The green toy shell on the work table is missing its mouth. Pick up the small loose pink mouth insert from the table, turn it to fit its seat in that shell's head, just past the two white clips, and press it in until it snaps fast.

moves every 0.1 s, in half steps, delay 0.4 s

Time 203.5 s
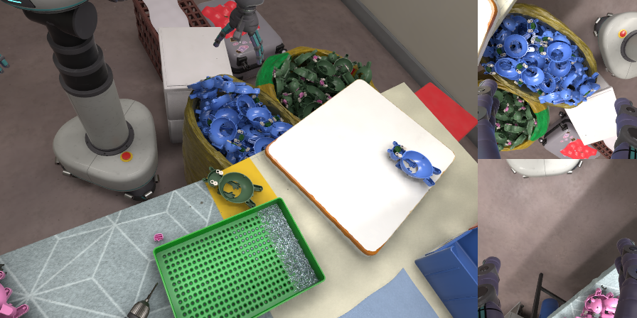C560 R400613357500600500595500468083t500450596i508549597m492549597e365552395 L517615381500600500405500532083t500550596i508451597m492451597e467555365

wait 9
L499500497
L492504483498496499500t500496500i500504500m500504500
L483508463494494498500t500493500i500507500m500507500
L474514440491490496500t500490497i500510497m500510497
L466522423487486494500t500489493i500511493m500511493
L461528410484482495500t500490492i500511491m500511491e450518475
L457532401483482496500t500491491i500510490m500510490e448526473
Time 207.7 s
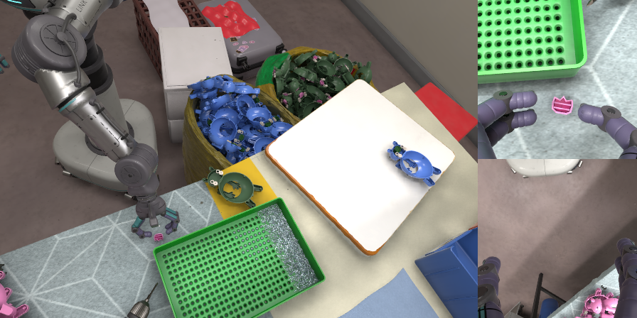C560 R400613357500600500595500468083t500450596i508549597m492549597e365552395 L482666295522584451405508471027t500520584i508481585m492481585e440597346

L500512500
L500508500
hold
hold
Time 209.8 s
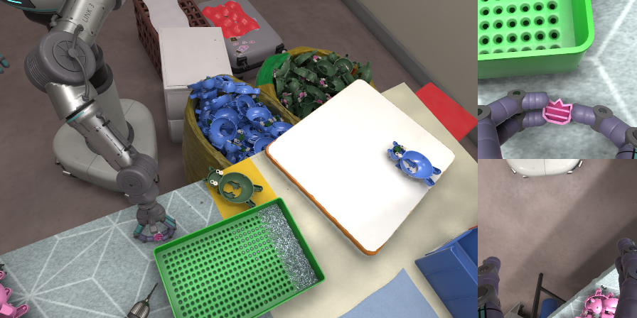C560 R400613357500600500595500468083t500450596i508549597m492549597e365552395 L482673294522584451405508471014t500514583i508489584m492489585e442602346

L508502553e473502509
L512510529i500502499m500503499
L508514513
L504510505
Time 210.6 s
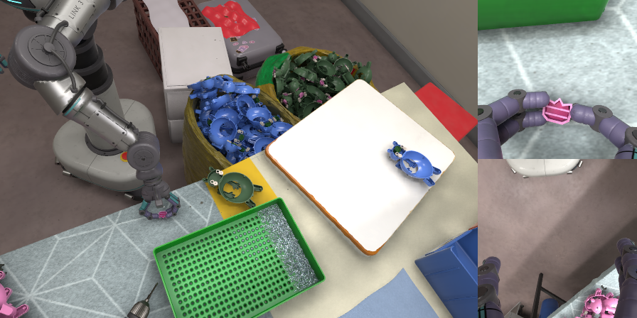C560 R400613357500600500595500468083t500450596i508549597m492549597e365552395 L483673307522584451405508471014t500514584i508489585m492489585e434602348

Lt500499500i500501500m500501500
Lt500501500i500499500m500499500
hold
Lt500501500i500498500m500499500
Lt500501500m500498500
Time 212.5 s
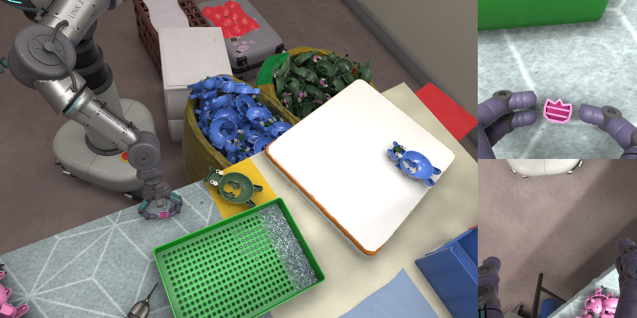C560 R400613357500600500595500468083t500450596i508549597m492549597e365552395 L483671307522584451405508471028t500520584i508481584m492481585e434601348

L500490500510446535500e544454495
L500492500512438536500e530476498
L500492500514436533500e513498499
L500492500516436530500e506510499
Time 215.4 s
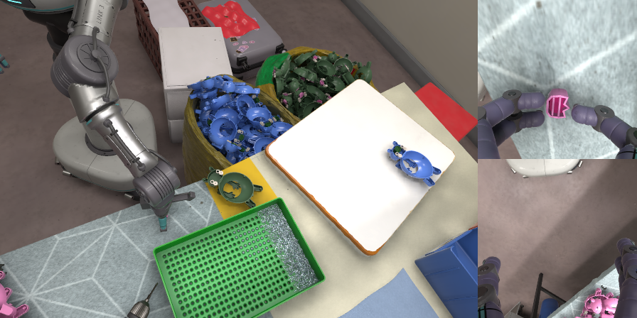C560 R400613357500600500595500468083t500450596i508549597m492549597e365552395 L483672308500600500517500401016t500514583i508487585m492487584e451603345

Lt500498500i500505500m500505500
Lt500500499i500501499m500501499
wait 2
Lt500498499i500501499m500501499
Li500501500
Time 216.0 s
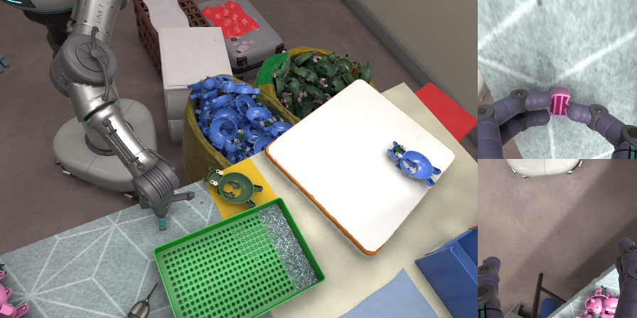C560 R400613357500600500595500468083t500450596i508549597m492549597e365552395 L482672308500600500517500401010t500512585i508491586m492491586e451603345

hold
hold
L500496500
L500490500
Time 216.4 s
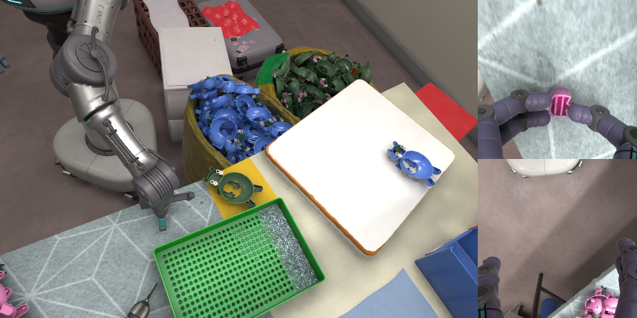C560 R400613357500600500595500468083t500450596i508549597m492549597e365552395 L482672308500600500517500401011t500513584i508491585m492491585e451603345

L502480501500494500500
L504468505500488500500
L514456511500474500500
L528450523500460500500e493468500
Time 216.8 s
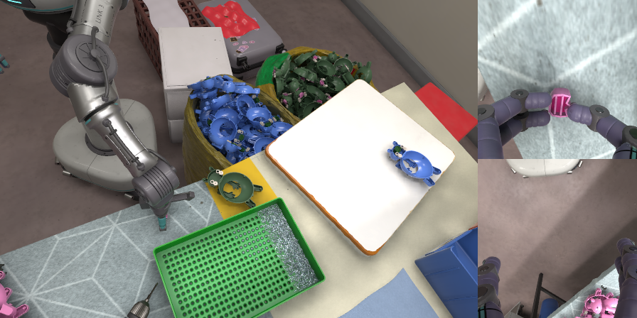C560 R400613357500600500595500468083t500450596i508549597m492549597e365552395 L482672308500600500517500401011t500512584i508491585m492491585e451602345

L546456539500448500500
L562466552500438500500
L571480560500434500500
L571492560500436500500
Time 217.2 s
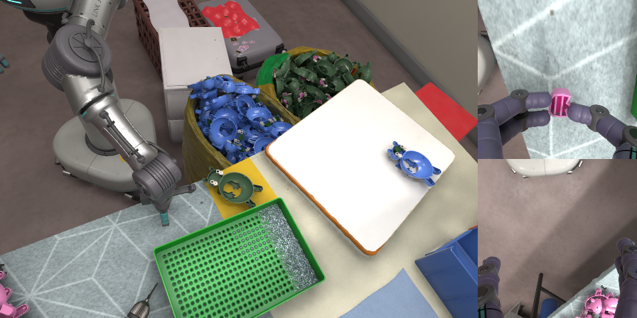C560 R400613357500600500595500468083t500450596i508549597m492549597e365552395 L485664310500600500532500405011t500512584i508491585m492491585e449595345

L563502553500444500500
L552510545500452500500
L537516531500464500500
L523518520500476500500e514522500
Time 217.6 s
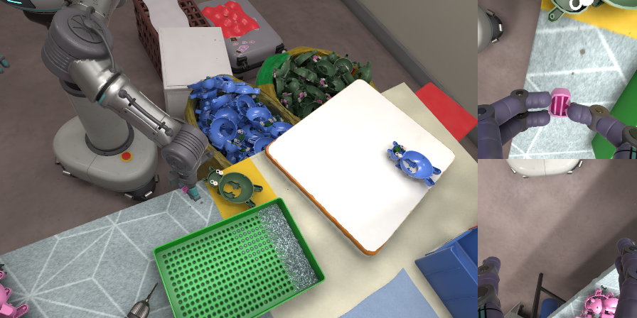C560 R400613357500600500595500468083t500450596i508549597m492549597e365552395 L498658322500600500571500430011t500512584i508491585m492491585e455590346

L511512509501486498500e506516499
Le503504499
L500500500500500500500
hold
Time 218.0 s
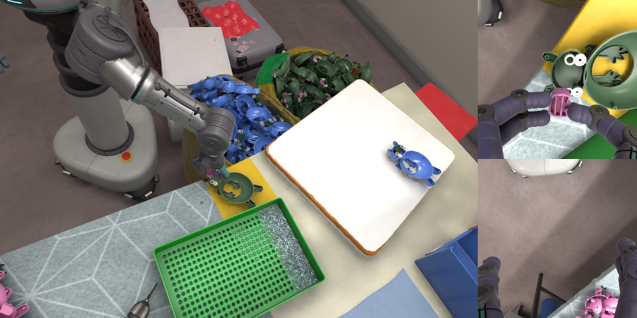C560 R400613357500600500595500468083t500450596i508549597m492549597e365552395 L508660330500600500590500457011t500512584i508491585m492491585e461593346

L498500499
L497508501503502499500
L497514501506502499500
L498516499504502498500
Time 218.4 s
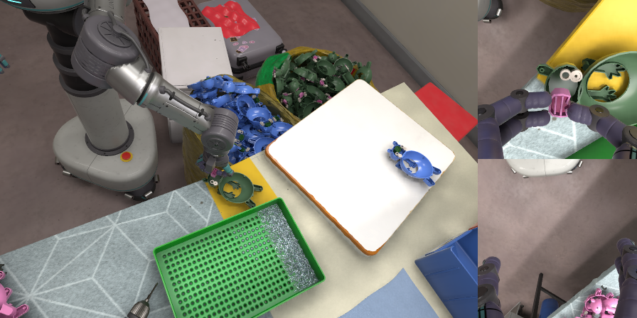C560 R400613357500600500595500468083t500450596i508549597m492549597e365552395 L509661331500600500592500461011t500512584i508491585m492491585e462593346

L500516500
L500514500
L499510502
L499506502
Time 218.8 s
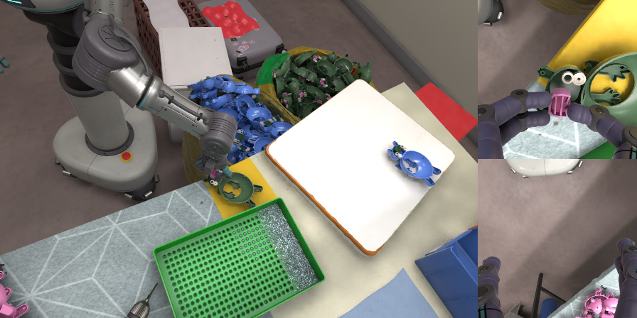C560 R400613357500600500595500468083t500450596i508549597m492549597e365552395 L509664331501600503591500460011t500512584i508491585m492491585e461596346

L500504500
L500504500
hold
L500502500
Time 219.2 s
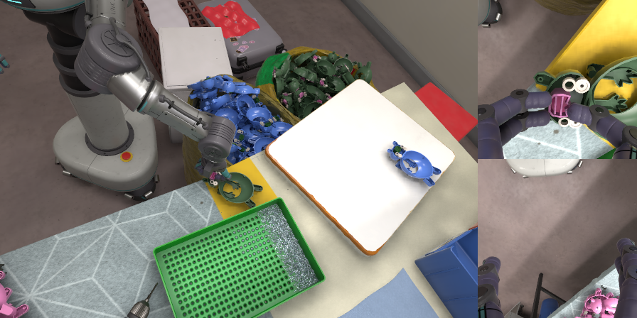C560 R400613357500600500595500468083t500450596i508549597m492549597e365552395 L509666331501600503591500459011t500512584i508491585m492491585e462597346

hold
L500498500
L500496500
L500494500
hold
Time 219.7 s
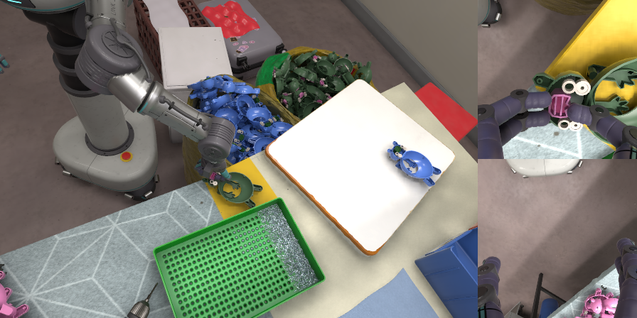C560 R400613357500600500595500468083t500450596i508549597m492549597e365552395 L509667331501600503591500459011t500512584i508491585m492491585e462598346

hold
L502498501
hold
hold
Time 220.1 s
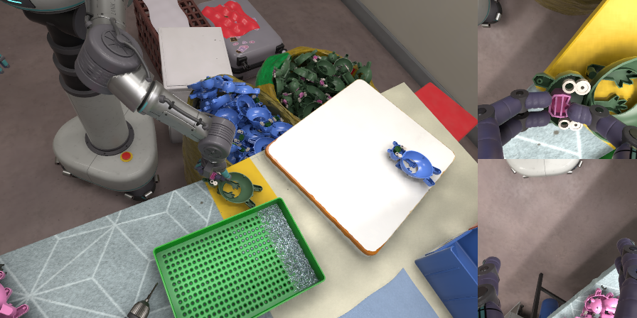C560 R400613357500600500595500468083t500450596i508549597m492549597e365552395 L509666331501600503591500459011t500512584i508491585m492491585e462597346

L500502500
L500504500
hold
hold
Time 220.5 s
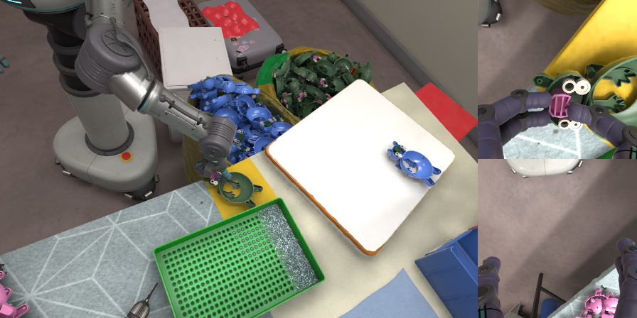C560 R400613357500600500595500468083t500450596i508549597m492549597e365552395 L509666331501600503591500459011t500512584i508491585m492491585e462597346

L499500502
hold
hold
Lm500501500
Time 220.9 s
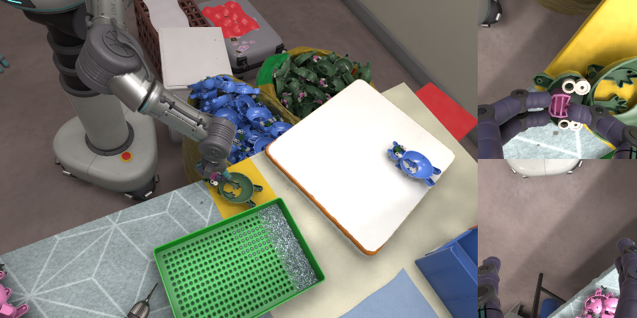C560 R400613357500600500595500468083t500450596i508549597m492549597e365552395 L509667331501600503591500459011t500512584i508491585m492491585e462597346

Lt500499500i500501500
Lt500501500i500499500m500499500
hold
Lt500502500i500498500m500498500
Lt500504500i500495500m500495500
Lt500506500i500492500m500492500
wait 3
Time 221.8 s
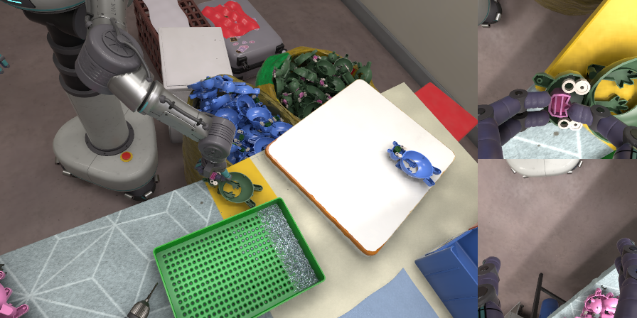C560 R400613357500600500595500468083t500450596i508549597m492549597e365552395 L509667331501600503591500459013t500514584i508489585m492489585e462597346

hold
hold
L500498500
L500492500
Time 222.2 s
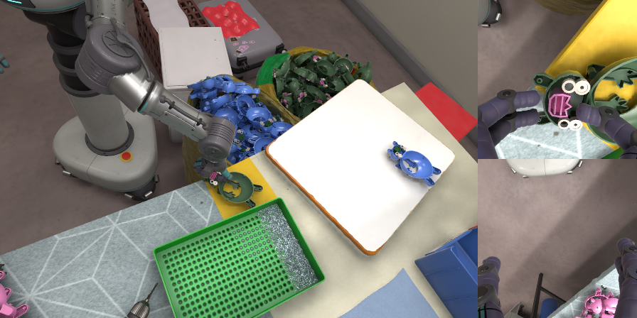C560 R400613357500600500595500468083t500450596i508549597m492549597e365552395 L509667331501600503591500459026t500519584i508482585m492482585e462597346

L500482500
L500466500
L498450499
L498438499e486468500
L499432497
L499440497
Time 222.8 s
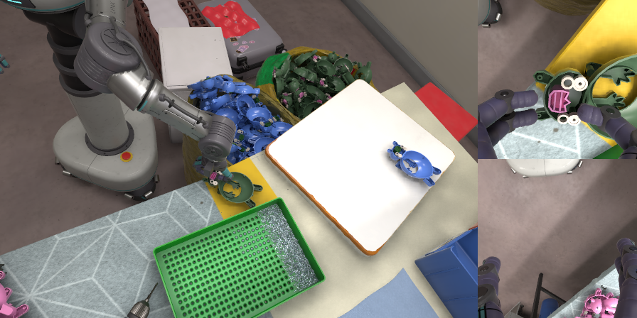C560 R400613357500600500595500468083t500450596i508549597m492549597e365552395 L509664331501600503591500459026t500519584i508482585m492482585e461594346

L500452500
L500474500
L500492500
hold
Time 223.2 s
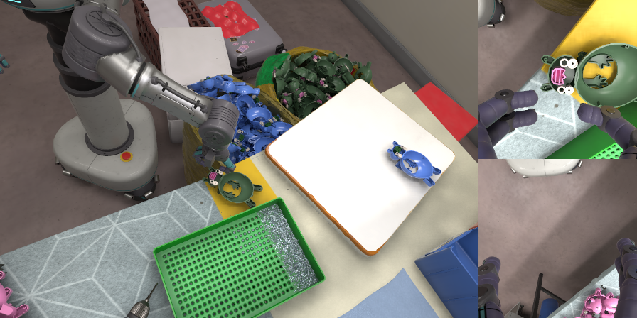C560 R400613357500600500595500468083t500450596i508549597m492549597e365552395 L509650331501600503591500459026t500519584i508482585m492482585e459587347

hold
hold
hold
hold
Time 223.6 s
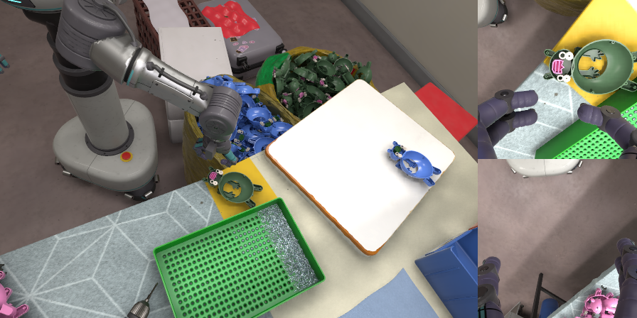C560 R400613357500600500595500468083t500450596i508549597m492549597e365552395 L509646331501600503591500459026t500519584i508482585m492482585e458585347

hold
hold
hold
hold
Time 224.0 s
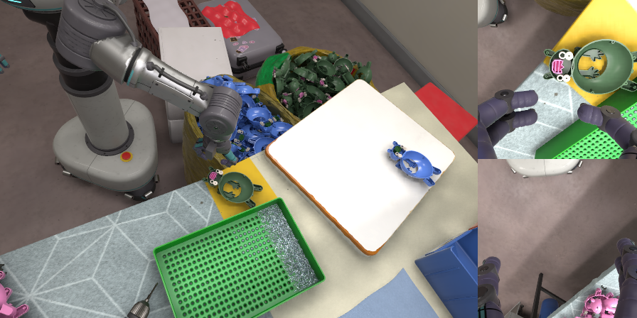C560 R400613357500600500595500468083t500450596i508549597m492549597e365552395 L509646331501600503591500459026t500519584i508482585m492482585e458585347

hold
hold
hold
hold
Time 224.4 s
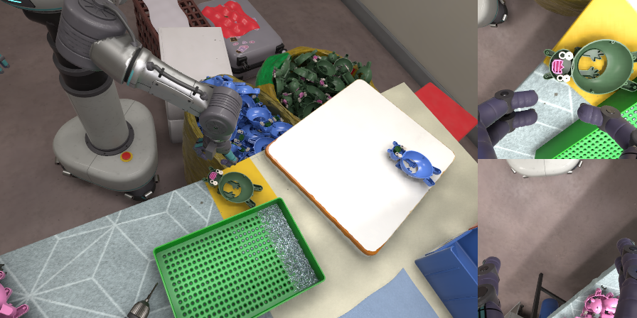C560 R400613357500600500595500468083t500450596i508549597m492549597e365552395 L509646331501600503591500459026t500519584i508482585m492482585e458585347

done
